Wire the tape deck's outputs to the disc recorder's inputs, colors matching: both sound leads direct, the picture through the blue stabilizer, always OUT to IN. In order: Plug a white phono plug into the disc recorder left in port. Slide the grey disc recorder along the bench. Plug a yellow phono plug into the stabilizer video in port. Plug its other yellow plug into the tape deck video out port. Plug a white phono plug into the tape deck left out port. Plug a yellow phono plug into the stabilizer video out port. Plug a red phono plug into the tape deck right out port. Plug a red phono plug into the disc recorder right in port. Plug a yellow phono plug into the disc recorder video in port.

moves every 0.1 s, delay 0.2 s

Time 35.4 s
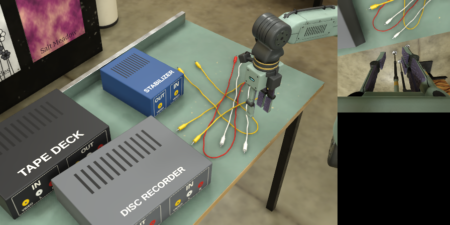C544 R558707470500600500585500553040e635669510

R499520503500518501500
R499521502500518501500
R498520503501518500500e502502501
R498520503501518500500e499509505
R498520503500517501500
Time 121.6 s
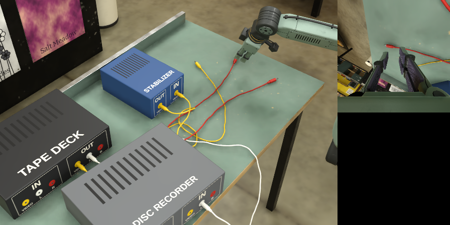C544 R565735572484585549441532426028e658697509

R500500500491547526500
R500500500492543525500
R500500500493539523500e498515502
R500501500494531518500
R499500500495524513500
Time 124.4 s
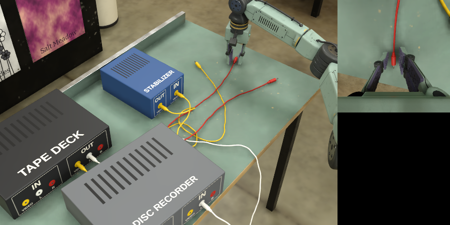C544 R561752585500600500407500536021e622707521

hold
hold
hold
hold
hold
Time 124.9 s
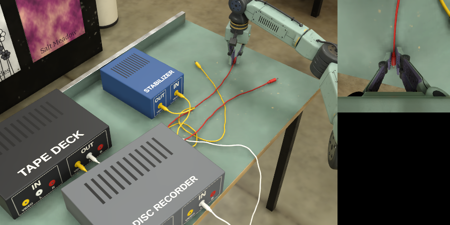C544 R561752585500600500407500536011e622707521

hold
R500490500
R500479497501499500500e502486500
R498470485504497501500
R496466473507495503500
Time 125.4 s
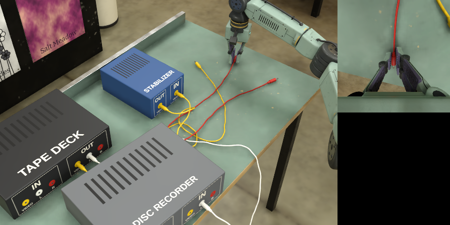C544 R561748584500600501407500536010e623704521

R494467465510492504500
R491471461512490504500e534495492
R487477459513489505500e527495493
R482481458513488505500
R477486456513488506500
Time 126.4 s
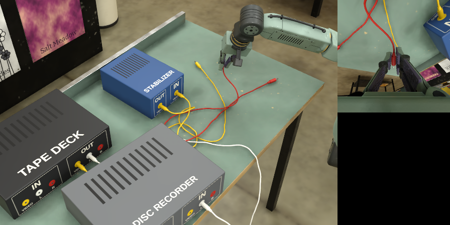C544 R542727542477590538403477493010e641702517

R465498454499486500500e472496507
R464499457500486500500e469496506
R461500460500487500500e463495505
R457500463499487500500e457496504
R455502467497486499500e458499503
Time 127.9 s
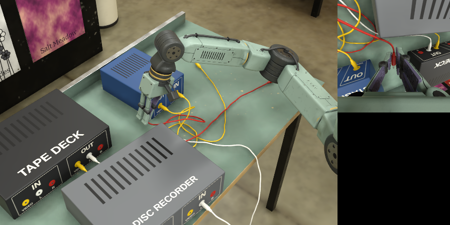C544 R476732485471594481431466435010e577705513

R471517472496495499500
R475516476498498500500
R478516477
R481515479500500501500
R483513482
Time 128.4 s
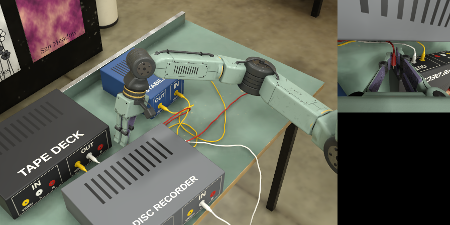C544 R461740470475593472437463432010e561709505

R487510487
R492506492
hold
hold
hold
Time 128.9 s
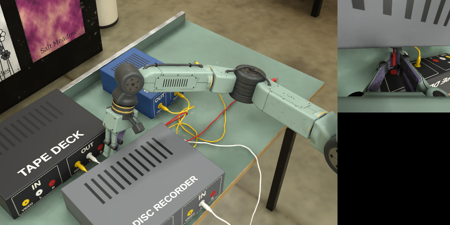C544 R455745464475593473437463432010e556711500

hold
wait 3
R496500503
R493499506e496494497
R492499507
R492500507
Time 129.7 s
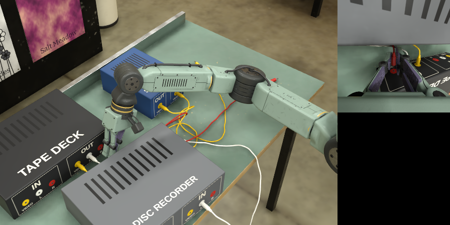C544 R454745465475593472437463432010e555710500

R492501507
R492500507
R492500507
R491500507
R493500506
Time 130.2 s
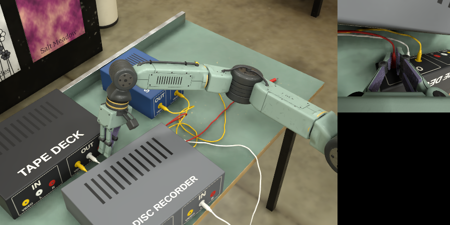C544 R451744468476593472437463432010e553709497

hold
hold
R498500501
R501500499
R501500499
R501500499
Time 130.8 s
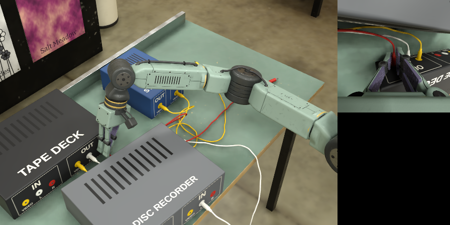C544 R451745468475593472437463432010e553709498

hold
hold
R501500499500500500529
hold
hold
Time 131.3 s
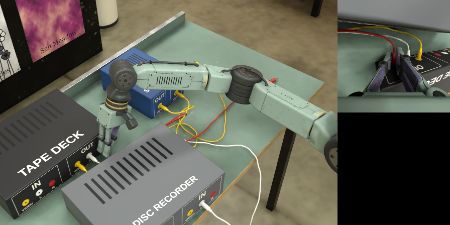C544 R451745468474593473437462432013e553709498

hold
hold
hold
hold
hold
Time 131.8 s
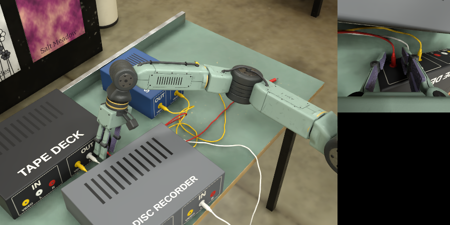C544 R451745468474593473437462432040e553709498

R504491502
R508481503
R511473504
R514470506501501500500e510484508
R520468508503503501500e517482513
R526468509505506503500e525482518
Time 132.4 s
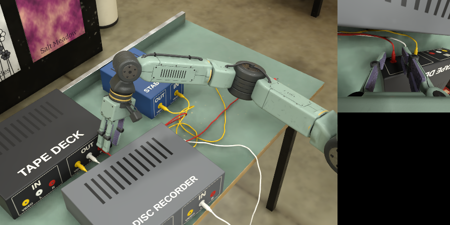C544 R455734470474593473437463432040e556705501

R530473511507510504500
R533480512509513504500
R536485512509515505500
R537488512508515505500
R537490513508516505500e535487514
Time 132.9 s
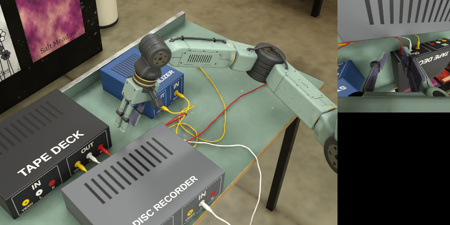C544 R472721475463593493427466441040e573697511

R536491514508516505500e534485511
R539492516507516505500e536487510
R541492517505516504500
R545493520501517502500
R549494523498518501500
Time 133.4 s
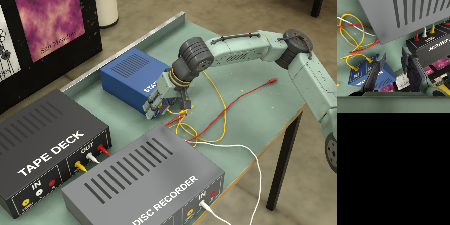C544 R493716483455588517415465460040e593691517

R550496526496519500500e545501506
R548498527496518500500e545501503
R547499527496518500500e545504501
R548499528496519500500e547502498
R548500528497519500500e553492493
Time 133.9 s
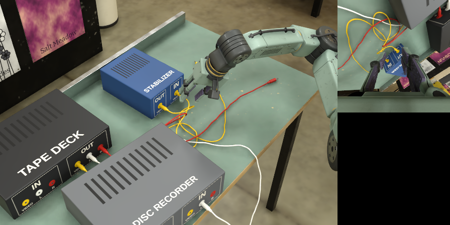C544 R520714496461588527408461492040e618692520

R548500529498519501500e554489488
R548500529498519501500e548500488
R547501529497518500500e543507488
R547504531498518500500e548500482
R546506531499519501500e548491476
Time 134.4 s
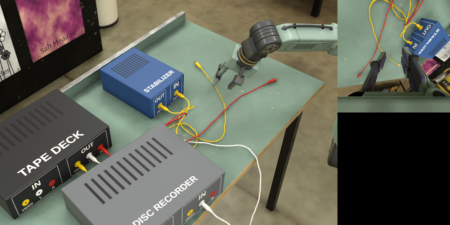C544 R546714511470589535412460526040e645692514

R545508531499519501500e542498477
R543511531498519500500e534506481
R541514531496518499500e525511485
R538515530494517498500e519509488
R533518528491516497500e512506492
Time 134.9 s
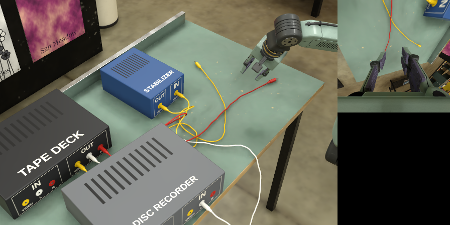C544 R570719528482590540427460556040e666693503

R529519526490515497500e511496491
R530522528493515499500e514493487
R531523530496515502500e517503486
R530523529499512503500e517513487
R525520525501507502500
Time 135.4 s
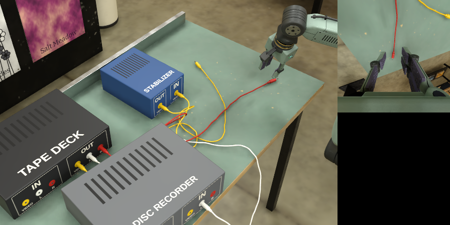C544 R587731543493595530446471579040e674694497

R516513516502503501500
R508507508
R503503504
hold
R500500500
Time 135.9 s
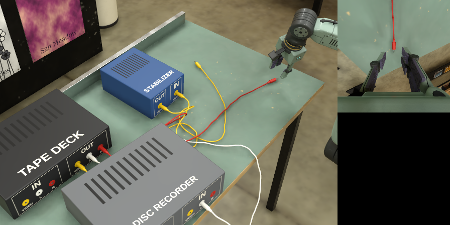C544 R595737551494595532452469582040e678700493

hold
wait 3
R498502501497500499488
R496505502494500499500
R494510504491500498500
R492513505487499497500
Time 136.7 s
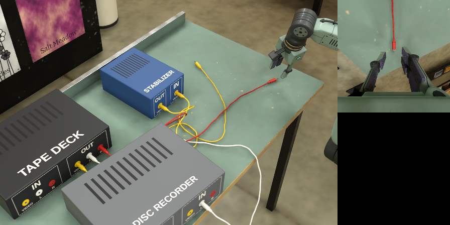C544 R595738551494596529452472583039e677700495

R490515505485499497500
R490517505485499497500
R492520504488500497500e481502514
R495521503492500498500e489504508
R498516502e495506504
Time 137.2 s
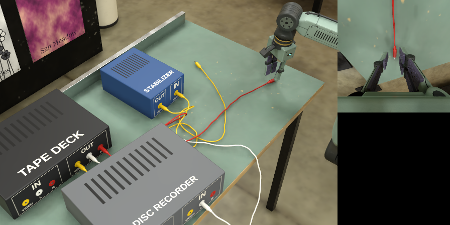C544 R590746554498600505450495587028e665701504

R500509501e499506501
R500505499
hold
hold
hold
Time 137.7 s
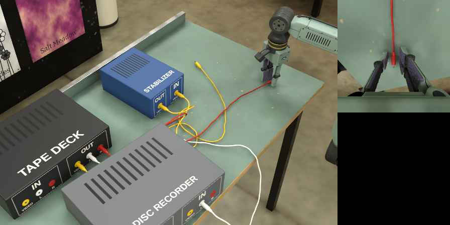C544 R589752554500600500450500587028e664704505

hold
R500500500500500500472
hold
hold
hold
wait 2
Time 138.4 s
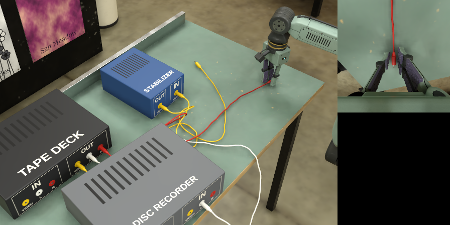C544 R589752554500600500450500587012e664703505

hold
hold
hold
hold
R500491500
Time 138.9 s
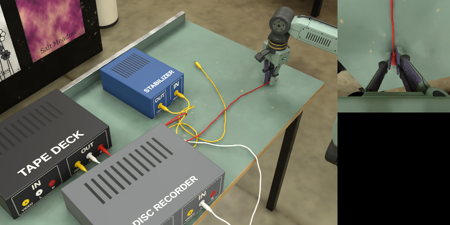C544 R589752554500600500450500587011e664703505

R499480498
R494471488503497500500
R488468477506494501500e505482495
R485468470509490502500
R484472467510487502500
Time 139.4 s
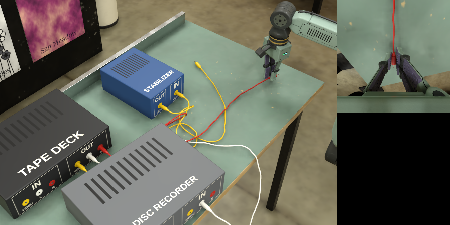C544 R587743551499600504448497585011e665698504

R483475467511486503500
R484478470511487503500
R485481472512488503500e505491494
R485483473513488503500e506492494
R486485472513489504500e506495494
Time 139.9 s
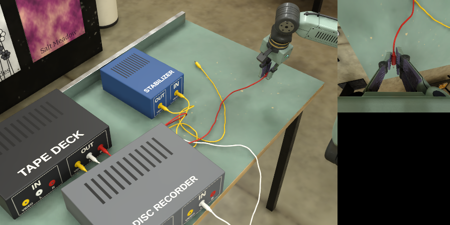C544 R579728534492597524430478568011e669692501

R485488471511489504500e503495496
R483490467503487500500
R482493464494486495500
R482496462490486493500
R482499461489486493500
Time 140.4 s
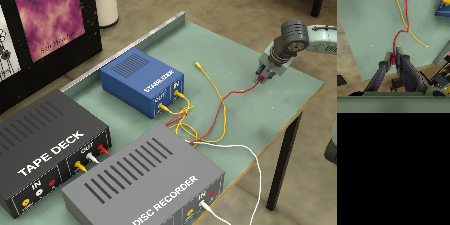C544 R570721518482592536418466546011e667688502

R482500459489486493500e469489515
R482500458490485492500e467486514
R482500458491485492500
R483500457492485493500
R484501455493485494500
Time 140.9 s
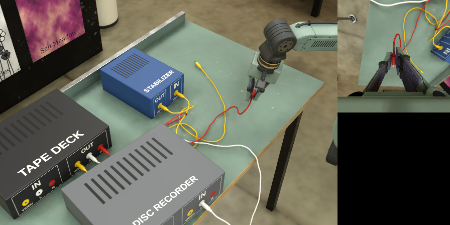C544 R560721496489598515405485527011e650682510

R484500453493484494500
R483500452494483494500e454488508
R483500451496483495500
R484500450498483497500
R484500449499482499500
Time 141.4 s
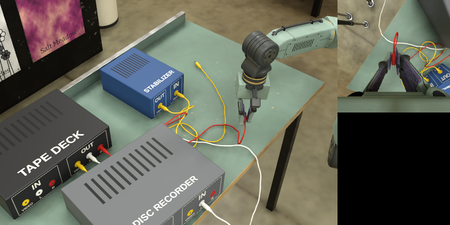C544 R551721471499600502400499498011e625676515

R485500448499482500500
R486500447499482501500
R490501447499482501500e442502491
R495504448499482500500e441505488
R499514451499483500500
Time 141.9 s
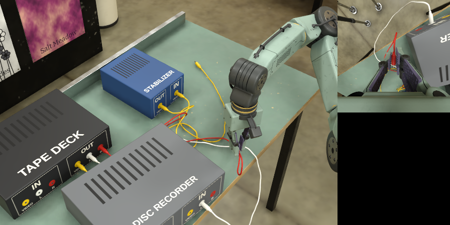C544 R543721442500600501406500465011e595671512

R501525454499483500500
R501534459499484500500e449522484
R499538467499487500500e453529485
R494536482499491501500
R490531495499495501500
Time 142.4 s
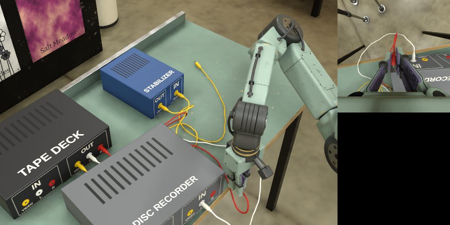C544 R542733418501600501422501438011e567677503

R491520503
R493511505
R497504504
R499501502
hold
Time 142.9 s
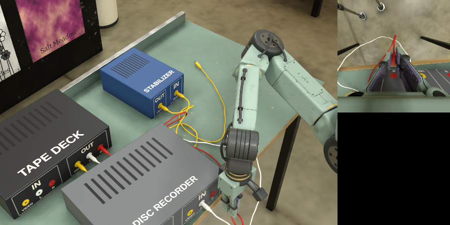C544 R538745416500600500426500433011e564683503

hold
hold
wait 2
R496499505
R491498510
R490499511
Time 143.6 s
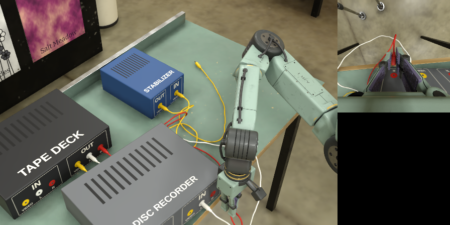C544 R538744417500600500426500433011e565683503

R491500509
R492500508
R493500508
R493500508
R493500509
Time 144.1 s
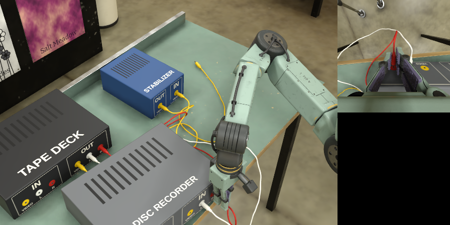C544 R533744422500600499426499432011e568685506

R494500508
R493500509
hold
hold
hold
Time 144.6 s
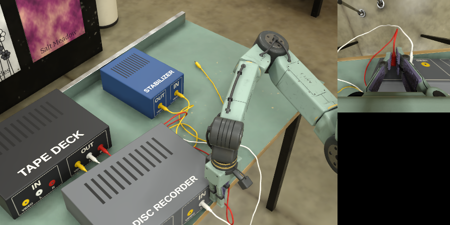C544 R531744424501600499427500432011e569686507

R499500502
R501500500
R501500499
hold
R501499500
hold
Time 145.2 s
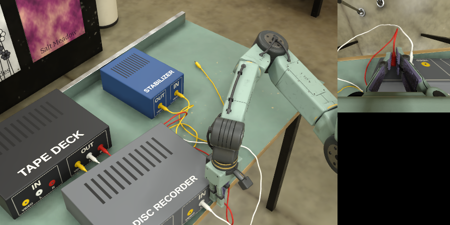C544 R531744424500600500426500432011e568686506

R501499500500500500529
hold
hold
hold
hold
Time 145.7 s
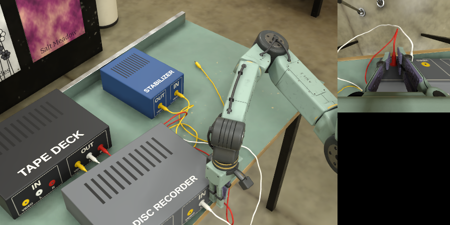C544 R532744424500600500426500432026e569686506

hold
hold
hold
R502491498
R504481496
R510470495500501501500e504481495
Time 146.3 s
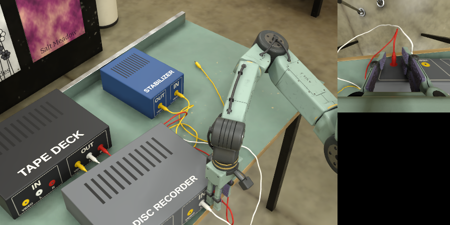C544 R532743423500600500426500433040e569685506

R516463496
R520461505500502500500
R521466518500502499500
R516477535500502498500
R508488548500503498500e545511522
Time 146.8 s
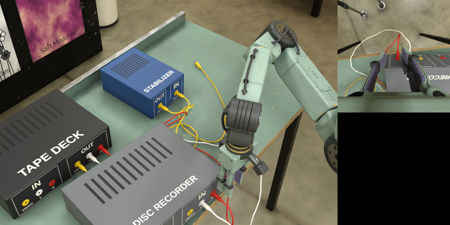C544 R540724425499600500425499434040e576677508

R503495555500503499500e556505520
R501498556501503500500e556502515
R499499554502503503500e556497509
R497500556504503506500e555501507
R498500555506503509500e550507504
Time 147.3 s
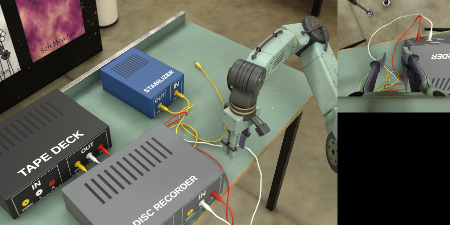C544 R542721453498600500421498438040e605680517

R498500555507503510500e552502499
R498500556509503511500e550501496
R498500556512503512500e544507496
R498500556513503512500e538513496
R497500555514503512500e534514495
